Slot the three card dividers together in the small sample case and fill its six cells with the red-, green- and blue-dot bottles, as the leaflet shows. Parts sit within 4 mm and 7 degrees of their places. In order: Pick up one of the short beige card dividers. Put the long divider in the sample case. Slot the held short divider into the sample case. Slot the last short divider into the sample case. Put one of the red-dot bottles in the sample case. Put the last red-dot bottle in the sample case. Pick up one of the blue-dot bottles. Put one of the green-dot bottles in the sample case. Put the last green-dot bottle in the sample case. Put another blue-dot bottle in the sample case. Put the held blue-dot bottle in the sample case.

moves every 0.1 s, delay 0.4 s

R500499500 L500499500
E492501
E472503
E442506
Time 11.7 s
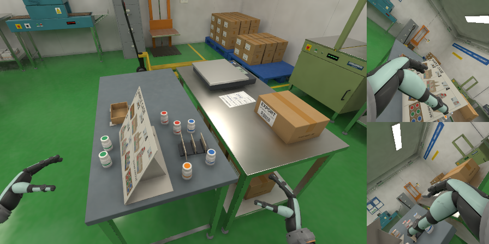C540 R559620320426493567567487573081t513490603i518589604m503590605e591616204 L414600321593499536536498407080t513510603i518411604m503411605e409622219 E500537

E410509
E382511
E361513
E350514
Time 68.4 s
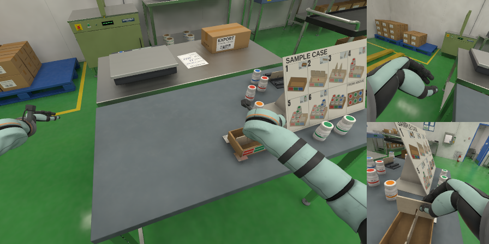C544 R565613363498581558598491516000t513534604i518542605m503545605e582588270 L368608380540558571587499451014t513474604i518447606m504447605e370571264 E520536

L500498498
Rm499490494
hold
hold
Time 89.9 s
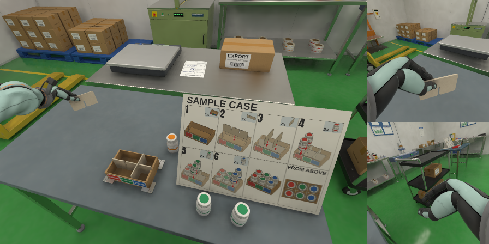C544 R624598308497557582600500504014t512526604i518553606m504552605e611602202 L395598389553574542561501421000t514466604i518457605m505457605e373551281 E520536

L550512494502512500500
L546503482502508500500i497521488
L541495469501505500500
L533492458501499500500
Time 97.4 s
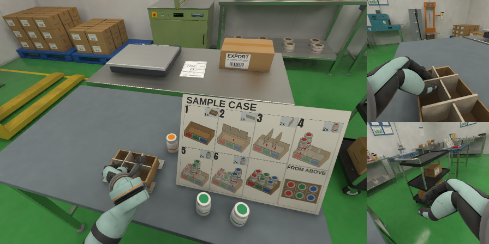C544 R624598308497557582600500504014t512526604i518553606m504552605e610602203 L441629335504572570598509485001t514469604i518455606m505454605e423625242 E520536

L499491497i499499500m499499500
L499483496500501500500t500503501i499497500m499496500
L501481498501504500500t500509501i500492500m499491501
L503482503501508499500t500514500i500487500m500486500
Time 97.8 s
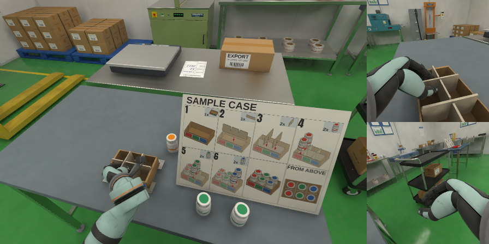C544 R624598308497557582600500504014t512526604i518553606m504552605e610602203 L441629335504572570598509485013t513474604i518448605m505449605e423625242 E520536

L508483512501513499500t500517500i500483500m500484500e484497516
L513482520502516498500t500514500i500486500m500487500
L515482524502518498500m500492500
L517482525502518498500e482493528
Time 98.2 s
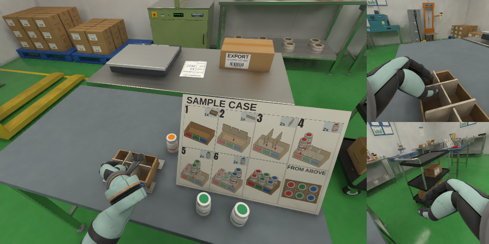C544 R624598308497557582600500504014t512526604i518553606m504552605e610602203 L441624334506572569598509483017t513476604i518446606m504446605e424625242 E520536

L518483526502518497500e482490530
L518484526502518497500e483489530
L518485527502518497500e483487531
L519486528502519497500
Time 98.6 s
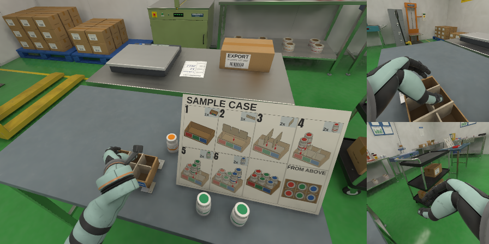C544 R624598308497557582600500504014t512526604i518553606m504552605e611602203 L446617340521570568593507464052t513493605i518428606m504429606e418624251 E520536

L520486528501519497500
L520487527501518497500
L520488528501518497500e488480531
L521490528501518497500e489478531
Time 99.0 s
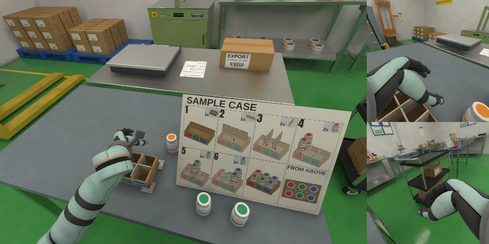C544 R624598308497557582600500504014t512526604i518553606m504552605e610602203 L456610353543567560578506438056t513495605i518426606m504427605e411619265 E520536

L522492527501518497500
L523493527500518497500
L524496527500518497500
L524499526500518497500
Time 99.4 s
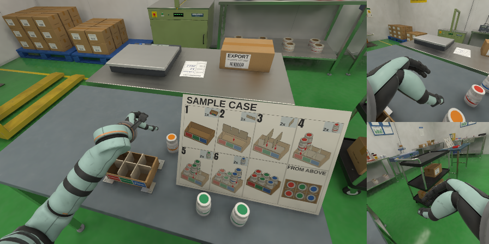C544 R624598308497557582600500504014t512526604i518553606m504552605e611602202 L466605365561565546558504419056t513495605i518426606m504427605e406612278 E520536

L525505523500518497500
L525510520500518497500
L522514515500517497500
L518517510499515497500
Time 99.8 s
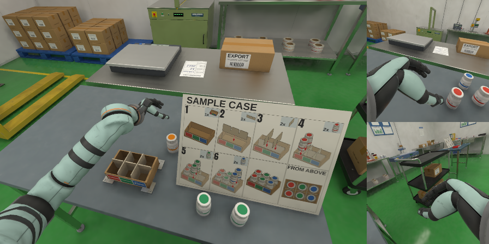C544 R624598307497557582600500504014t512526604i518553606m504552605e611602202 L477603377573562528534502406056t513495605i518426606m504427605e405603291 E520536

L513515505499511498500
L508511501500507499500
L504505500
L501501499500501500500
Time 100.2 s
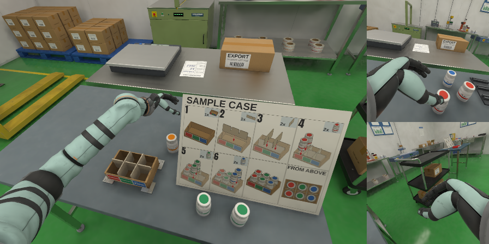C544 R624598307497557582600500504014t512526604i518553606m504552605e610602202 L488607385580559507508501400056t513495605i518426606m504427605e409596301 E520536

hold
hold
L505506499
L511514499
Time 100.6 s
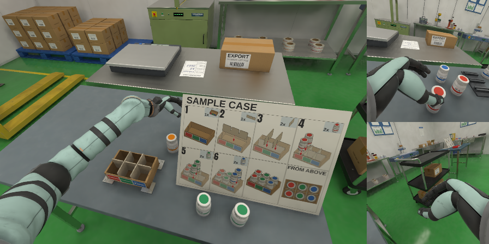C544 R624598307497557582600500504014t512526604i518553606m504552605e610602202 L492612386582557497496500400056t513495605i518426606m504427605e413594304 E520536

L512515499
L510513499t500498500i500502500m500503500
L508512499t500496500i500504500m500505500
L507510499m500505500
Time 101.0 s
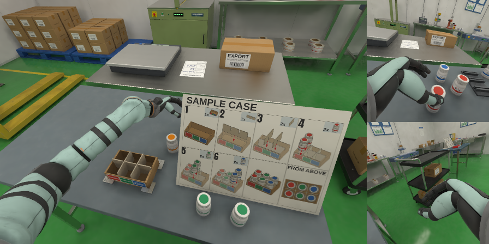C544 R624598307497557582600500504014t512526604i518553606m504552605e611602202 L494614386582557496495500400056t513495605i518426606m504427605e414595304 E520536

L503506499t500497500i500504500m500505500
Lt500497500i500504500m500505500
Lt500497500i500504500m500505500
Lt500496500i500505500m500505500
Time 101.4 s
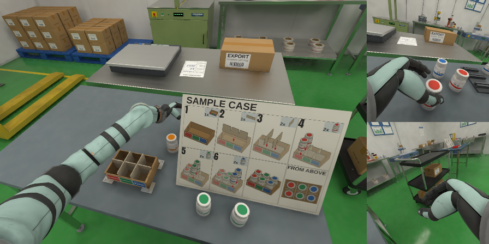C544 R624598307497557582600500504014t512526604i518553606m504552605e610602202 L498620386582557496495500400054t513495605i518427606m504428605e418598304 E520536

L500498499t500496500i500505500m500505500
Lt500496500i500506500m500506500
Lt500495500i500506500m500501500
Lt500500499i500506500
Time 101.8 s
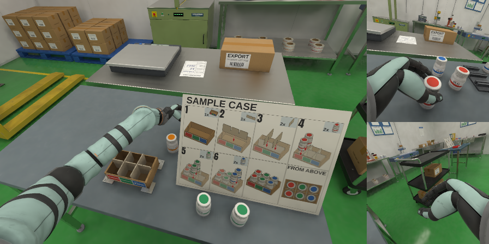C544 R624598307497557582600500504014t512526604i518553606m504552605e610602202 L499623386582557496495500400044t513490605i518433606m504435605e420599304 E520536

Lt500499499i500502499m500502499
Lt500491499i500506499m500505499
Lt501481497i499510497m500507498
Lt502475495i499514496m500508497
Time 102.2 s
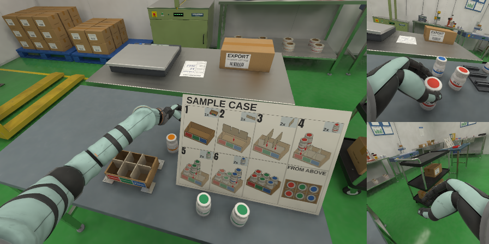C544 R624598307497557582600500504014t512526604i518553606m504552605e610602202 L499623386582558496496500400036t513488605i518439606m504439606e420599304 E520536

Lt502477495
Lt502477495i500514496m500509498
L499493499m500509498
L499484499500499500500
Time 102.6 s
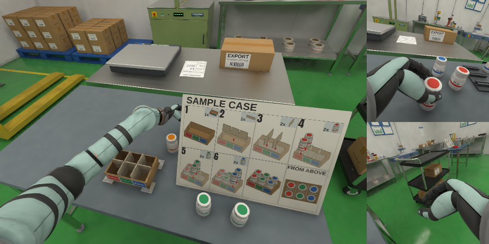C544 R624598307497557582600500504014t512526604i518553606m504552605e610602202 L499623386582558496496500400034t513487604i518441605m504440605e420599304 E520536

L495473496500497500500
L487465491500495499500
L479463486500494499500
L471464482500494500500
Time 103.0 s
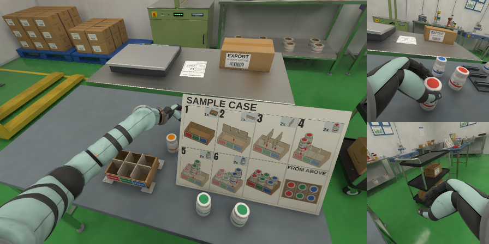C544 R624598307497557582600500504014t512526604i518553606m504552605e610602202 L499622386582557496496500400033t513487604i518442605m503440605e419598304 E520536

L466467479500493500500
L463472477500493500500
L460476476500493500500
L459481475500493500500
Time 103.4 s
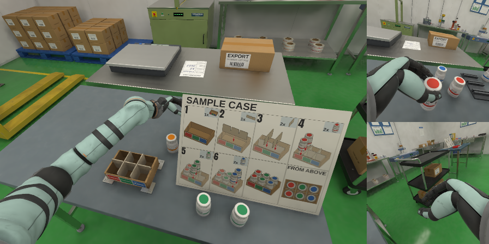C544 R624598307497557582600500504014t512526604i518553606m504552605e610602202 L494609383582557502503500400033t513487605i518442605m503440606e412596302 E520536

L458486474500493499500
L456491473500493499500
L456497473500494500500
L456502474500494500500e477496457
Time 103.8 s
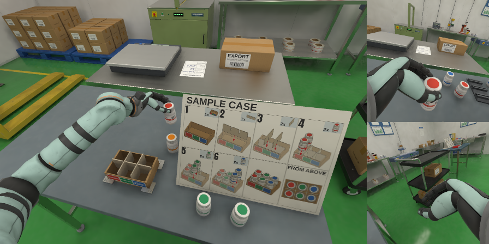C544 R624598307497557582600500504014t512526604i518553606m504552605e611602202 L478597374581557512514500401033t513487605i518442605m503441606e397593294 E520536

L457509474500493500500
L458516475499492500500
L463521477499493500500
L470525481500494500500
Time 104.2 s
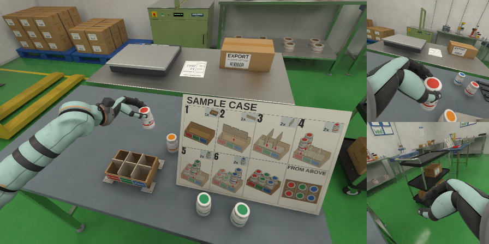C544 R624598307497557582600500504014t512526604i518553606m504552605e611602202 L461593365580557520524500403033t513487605i518442605m503441606e382588278 E520536

L478526487500494501500
L487522492500495501500
L495514496500497500500
hold
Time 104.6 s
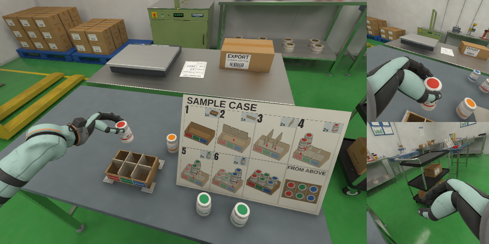C544 R624598308497557582600500504014t512526604i518553606m504552605e611602202 L441599354577557529535500406033t513487605i518442605m503441606e377590258 E520536

hold
hold
hold
hold
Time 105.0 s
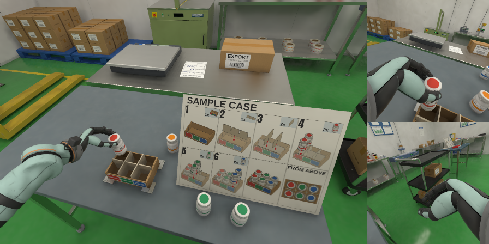C544 R624598308497557582600500504014t512526604i518553606m504552605e611602203 L435609350575557534542500409033t513487605i518442605m503441606e379595248 E520536

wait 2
L503498494500500502500
L505498491499500503500
L505500491499500502500
L505501492500501501500
L503502494
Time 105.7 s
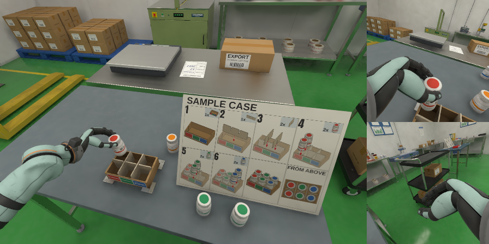C544 R624598308497557582600500504014t512526604i518553606m504552605e611602203 L435609350575557534542500409033t513487605i518442605m503441606e379595248 E520536

L501503497
L501506498
L501509499
L500513500
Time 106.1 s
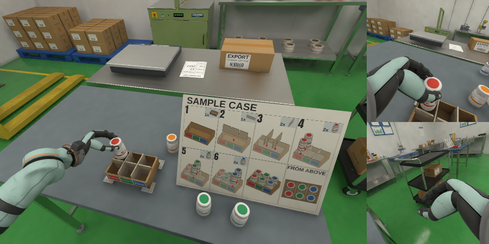C544 R624598308497557582600500504014t512526604i518553606m504552605e611602203 L437610347573560534542501409033t513487605i518442605m503441606e380596246 E520536

L499515500
L499514500
L499513500
L500509499
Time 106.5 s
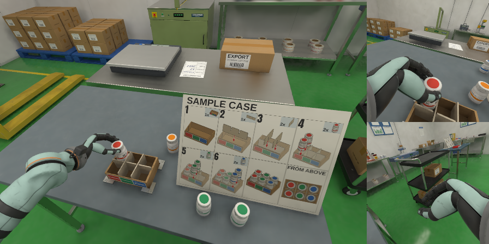C544 R624598308497557582600500504014t512526604i518553606m504552605e611602203 L438613346573560533541501409033t513487605i518442605m503441606e381598245 E520536

L500505499
hold
hold
hold
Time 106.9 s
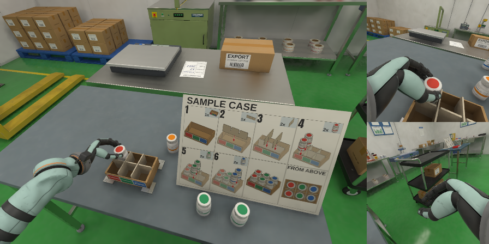C544 R624598308497557582600500504014t512526604i518553606m504552605e611602203 L437620347573560533541501409033t513487605i518442605m503441606e383600244 E520536

Lt500488498i499507498m500505498
Lt501500500i500501500m500501500
Lt500501500i500499500m500499500
Lt500501500i500498500m500498500
Lt500501500i500498500m500497500
Lt500502500i500497500m500497500
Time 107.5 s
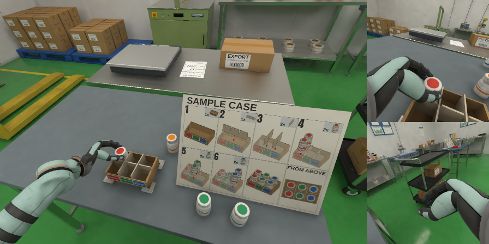C544 R624598308497557582600500504014t512526604i518553606m504552605e611602203 L437622347573560533541501409033t513487605i518442605m503440606e383601244 E520536

Lt500504500i500493500m500493500
L499497499t500502500i500493500
L497490498t500499500
L496482498t500499500i500496500m500497500
L500474501500503501500t500503500i500494500m500494500
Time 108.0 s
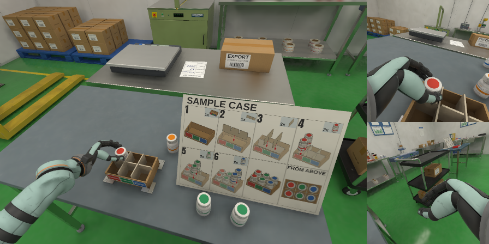C544 R624598308497557582600500504014t512526604i518553606m504552605e611602203 L437622347573560533541501409040t513490605i518438605m503437606e383601244 E520536

L506468505499506502500
L517464513499508502500
L527463521499510503500
L534466525499511503500
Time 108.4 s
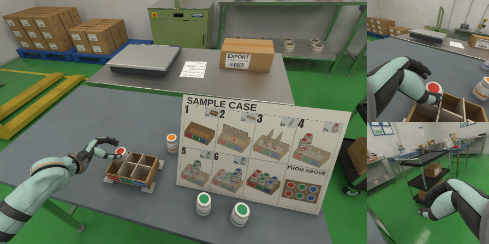C544 R624598308497557582600500504014t512526604i518553606m504552605e611602203 L436617346573560533541501409047t513491605i518431605m503431606e382599244 E520536

L537470527499511503500
L539474528500511503500
L541478528500511503500
L543482529500511503500
